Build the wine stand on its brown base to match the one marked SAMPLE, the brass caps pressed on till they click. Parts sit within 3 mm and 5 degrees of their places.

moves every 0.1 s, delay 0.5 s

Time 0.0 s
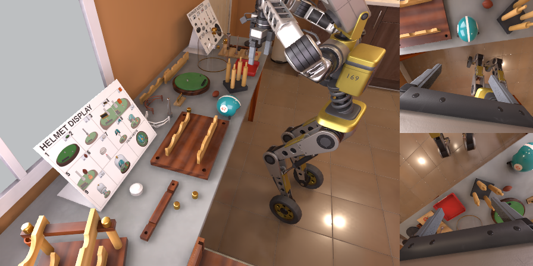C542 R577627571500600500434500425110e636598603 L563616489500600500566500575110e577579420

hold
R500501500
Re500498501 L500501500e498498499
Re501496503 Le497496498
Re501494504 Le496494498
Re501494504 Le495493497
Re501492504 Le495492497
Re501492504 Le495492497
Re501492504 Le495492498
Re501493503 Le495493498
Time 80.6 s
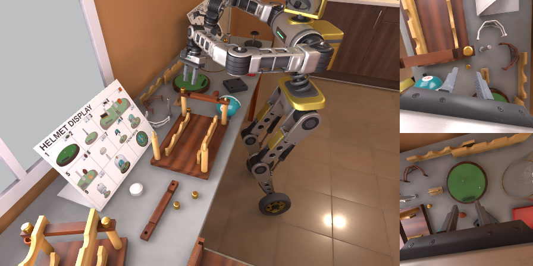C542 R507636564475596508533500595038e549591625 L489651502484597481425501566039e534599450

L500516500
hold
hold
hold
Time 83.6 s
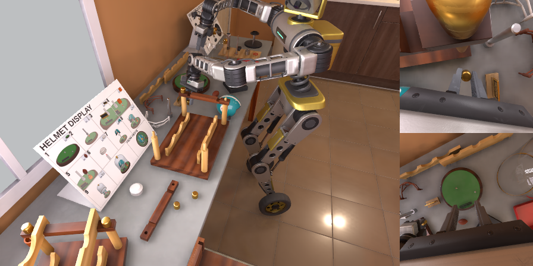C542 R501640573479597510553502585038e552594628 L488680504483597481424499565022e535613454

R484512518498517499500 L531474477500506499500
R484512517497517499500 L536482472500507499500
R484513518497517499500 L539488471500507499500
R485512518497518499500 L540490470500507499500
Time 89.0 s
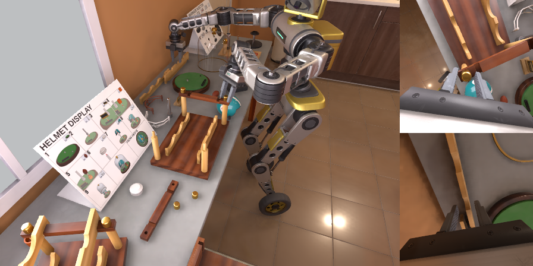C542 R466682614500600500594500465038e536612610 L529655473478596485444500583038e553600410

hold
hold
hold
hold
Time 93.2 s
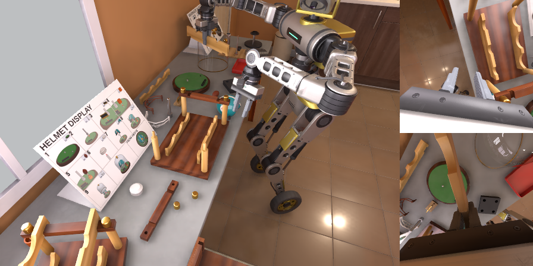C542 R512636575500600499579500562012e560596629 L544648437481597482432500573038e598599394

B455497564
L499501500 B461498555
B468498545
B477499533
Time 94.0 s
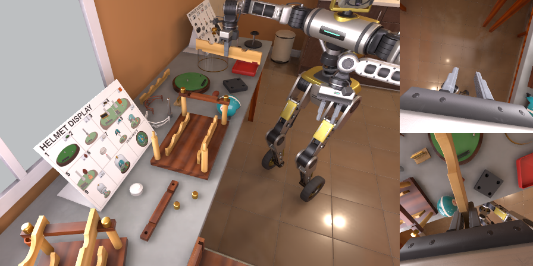C542 R537636541499600499548501588012e560596609 L622648427489596476408499540038e690599409

R499500500 B533500500
R499500499 B543500500
B551500500
B558500501
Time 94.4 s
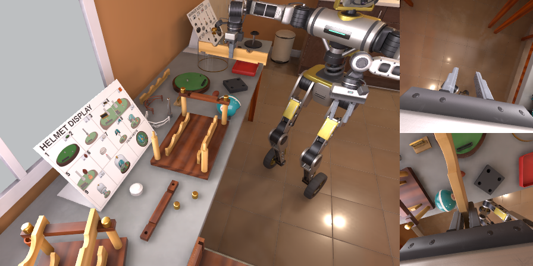C542 R541636538499600499543501590012e560596606 L631648428490596476406500535038e703599415

B563500501
B565500500
B563500500
B560500500
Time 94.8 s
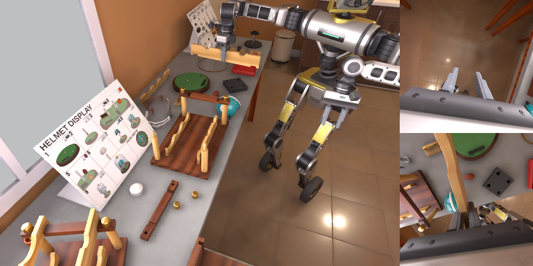C542 R529636528499600499543501590012e551596598 L619648418490596475406500535038e693599407

B555500500
B547500500
B537500501
B526500501
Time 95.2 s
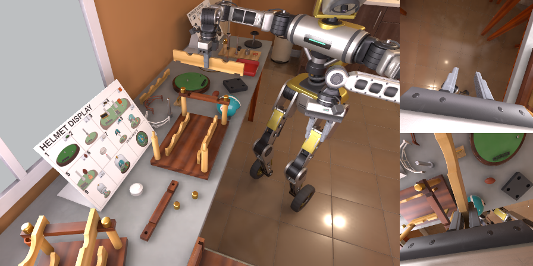C542 R508636510500600499543501590012e530596581 L598648401491597476406500535038e672599390

B514500500
B504500497
B501500489
B502500477
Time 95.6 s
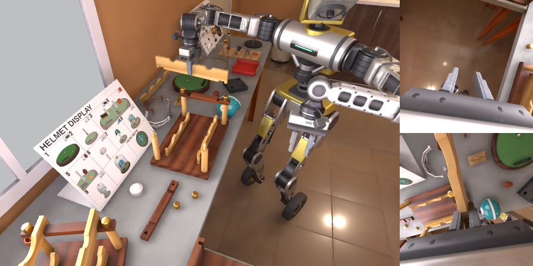C542 R490636496500600499543501590012e512596566 L580648386491597476406500535038e654599374

L499501500 B505500465
R499500501 L498501500 B507500455
L499500501 B509500445
B510499437
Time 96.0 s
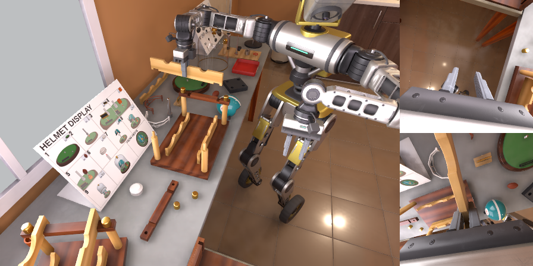C542 R487636493500600499544501590012e506596561 L576648383491597476407500536038e648599369

B510499431
R500500501 B510499426
B511500423
B511500422
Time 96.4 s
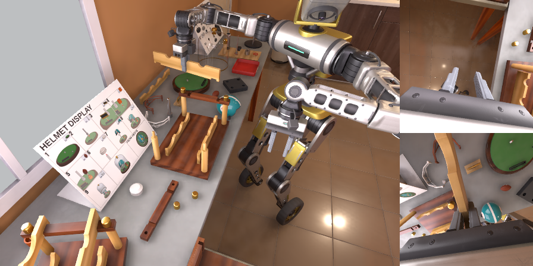C542 R486636507499600499554501584012e512596571 L562648387488597477411500546038e635599366

L499500500500501500500 B511499423
B511499426
B510499431
B509499438
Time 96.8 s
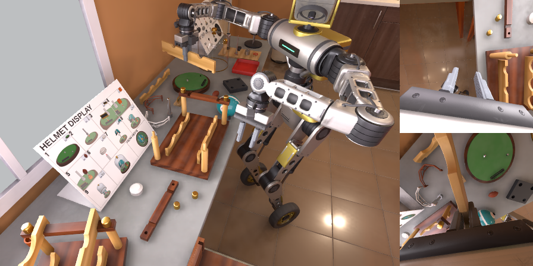C542 R488636533499600499570501571012e526596589 L536648400483597480423500564038e604599363

B508500446
B506500456
R500499499 L501500499 B504500466
R500499499 B503500478
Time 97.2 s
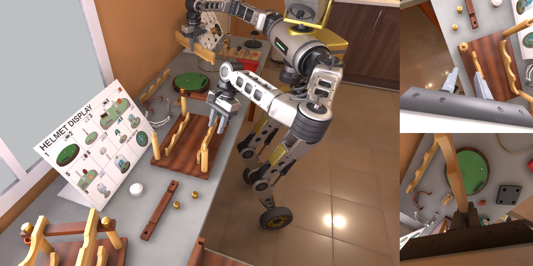C542 R496636559499600499585501553012e546596605 L513648418479597484440500580038e570599367

L501500499500499500500 B502500490
R499500498
Re499495499 L500500499
R500499500
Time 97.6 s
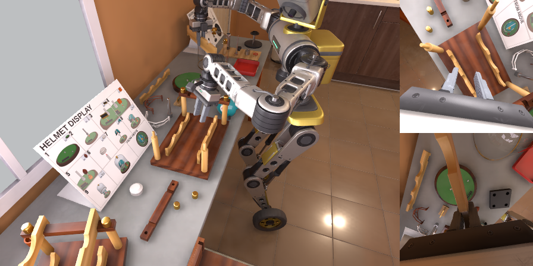C542 R504636575499600499592501540012e563596613 L500648433477597488453500588038e547599375

hold
hold
L494505485500496500503
L487511469500492500505
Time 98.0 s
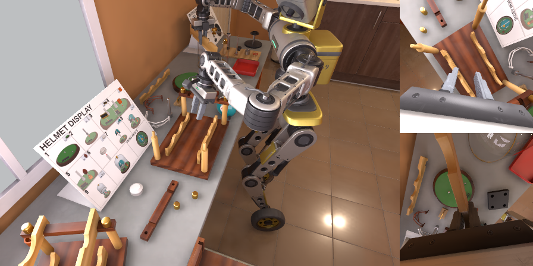C542 R506636577499600500593501537012e567596615 L498648436477597488455500589038e542599378

L483515459500489500500
L482516456500488500503
L482516455500488500500
L482516455500488500500
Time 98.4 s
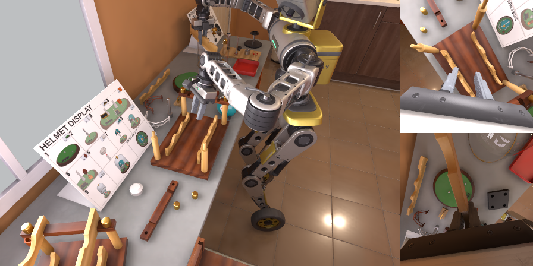C542 R506636577499600500593501537012e567595615 L498648436477597488454500589038e542599378

L482516455500488500500
L482515455500488501505
L481515455500488501500
L482516455499488500500
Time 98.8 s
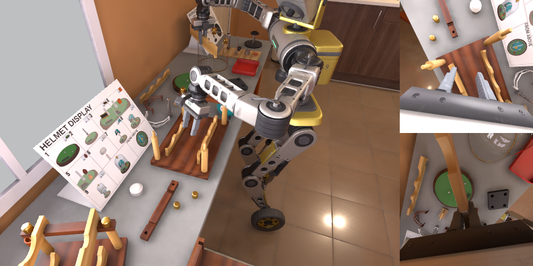C542 R506636577499600500593501537012e567595615 L490655418479597485440500580046e548601373

L482516456499488500500
L482515456500488501500
L481515456500488501500e491503506
L481515457500488500500e485503510
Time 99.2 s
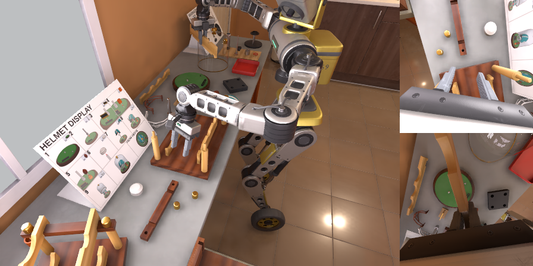C542 R506636577499600500593501537012e567595615 L482662398482597481427500568051e552603370

L481515457500488500500e482505513
L483516459500489501500
L487518471499492501500
L492518485499496500500
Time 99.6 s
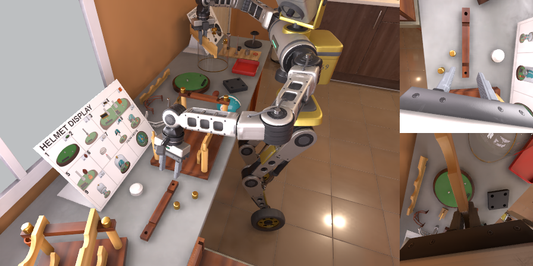C542 R506636577499600500593501537012e567595615 L474669379486597478416500553051e551606371

L496512495
L499503499500499501500
L500500501
hold
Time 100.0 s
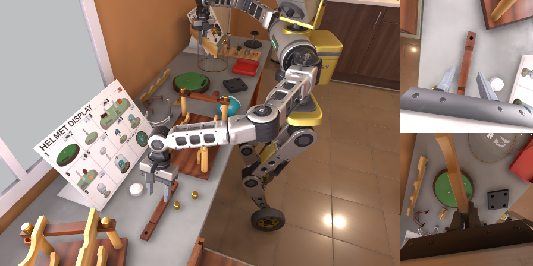C542 R506636577499600500593501537012e567595615 L467676361490597477408500538051e544608377

hold
hold
L500509500500501500500
L499519500
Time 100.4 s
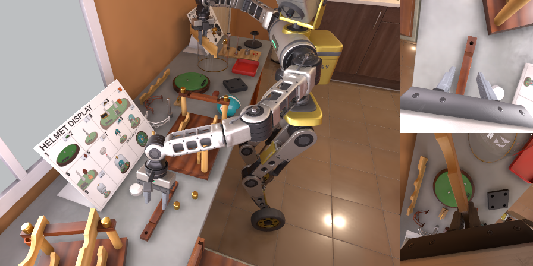C542 R506636577499600500593501537012e567595615 L465680358491597476407500536051e540611380

L499525500
L500525500
L501520500
L500515500
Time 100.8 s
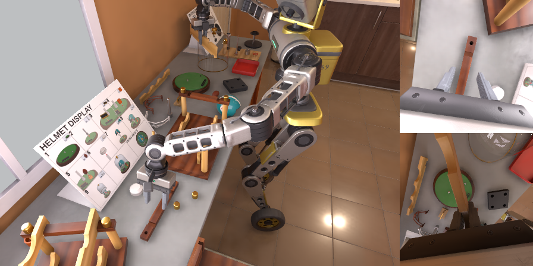C542 R506636577499600500593501537012e567595615 L465680359490597476407500536051e540611380

L499511501500501500500
L500508500
L500504500
L500502500
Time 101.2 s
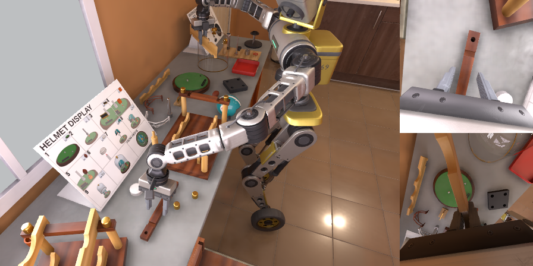C542 R506636577499600500593501537012e567595615 L465690359491597476407500536051e539615383

hold
hold
L500500500500500500460
L500500500500500500460
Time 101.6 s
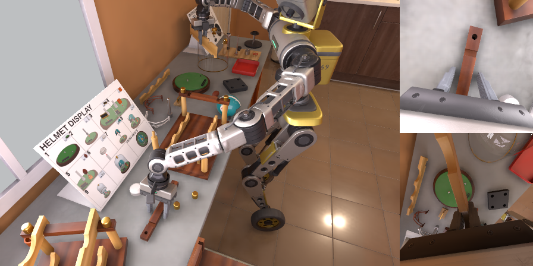C542 R506636577499600500593501537012e567595615 L465695359490597476407500537051e537618384

L500500500500500500460
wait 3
L500500500500500500475
hold
hold
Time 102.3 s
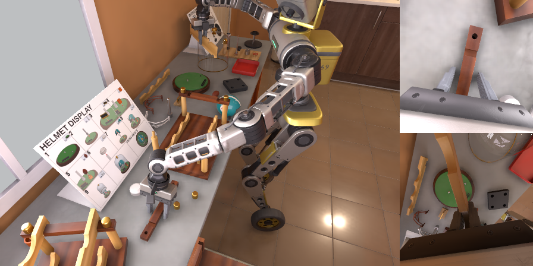C542 R506636577499600500593501537012e567595615 L465695359490597476407500537051e537618385

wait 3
L500486500
L500472500500501500500
L501468501500506500500
L501473503500511500500
L500476504500514500500
L500476506500515499500
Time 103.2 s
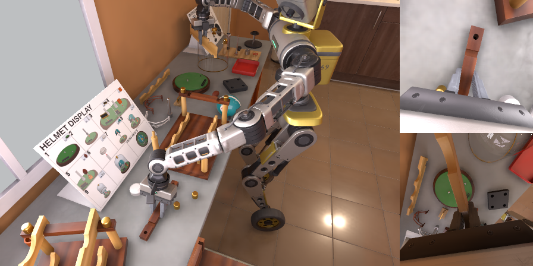C542 R506636577499600500593501537012e567595615 L465695359490597476407500537025e537618385

L501476508500515499500
L502476510500515500500
L502475512501516500500
L503475514501518500500
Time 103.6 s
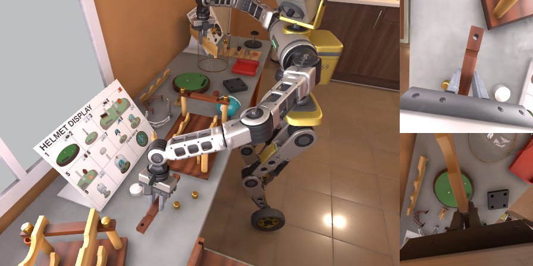C542 R506636577499600500593501537012e567595615 L465683359488597477411500545025e541612379

L503476517500518500500
L503478519500518500500
L504479521500518500500
L505480521500517500500
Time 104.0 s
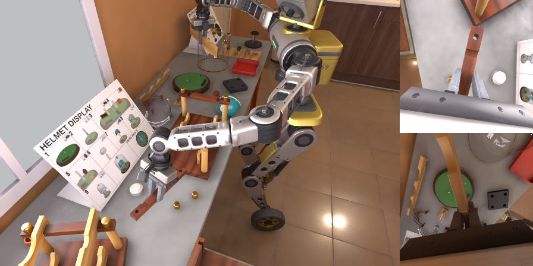C542 R506636577499600500593501537012e567595615 L466673363483596480423500564025e546608375

L505480522500517499500
L505481523500518499500
L505483524501518500500
L505485525501518500500
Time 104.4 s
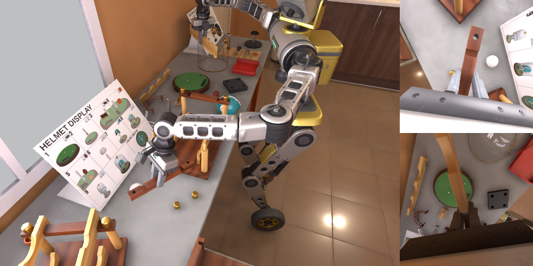C542 R506636577499600500593501537012e567595615 L467663370479597485443500582025e550604372

L506486526500518500500
L506487527500518500500
L507490528500517499500
L507492529500517499500
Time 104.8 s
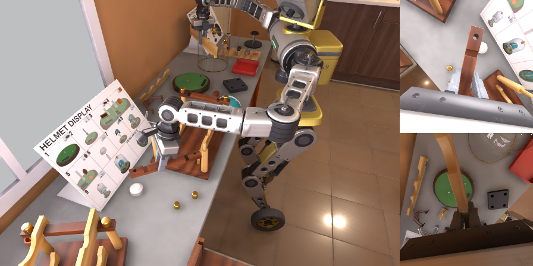C542 R506636577499600500593501537012e567595615 L469654379476597491467501594025e553602370

L507493529500518500500e499496501
L507494529500518500500e498496502
L507495529501516500500e497496502
L507497528501513500500
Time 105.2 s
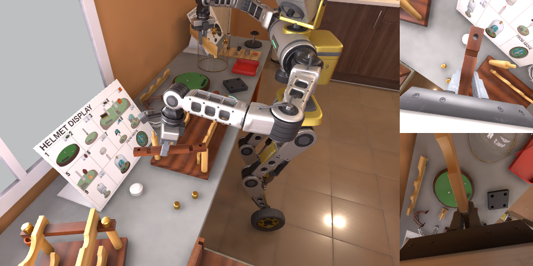C542 R506636577499600500593501537012e567595615 L472648390474597498493500600025e554601369

L505504520500508500500
L503511511
L501509504
hold
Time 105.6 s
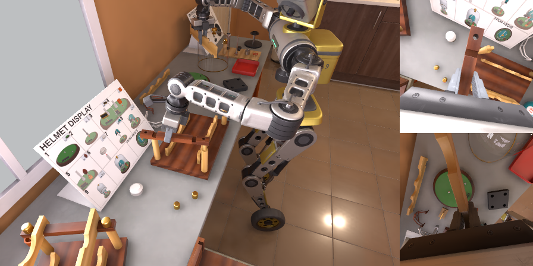C542 R506636577499600500593501537012e567595615 L475645403475597505520501598025e554599370

hold
L500505499
L499511499
L500512499
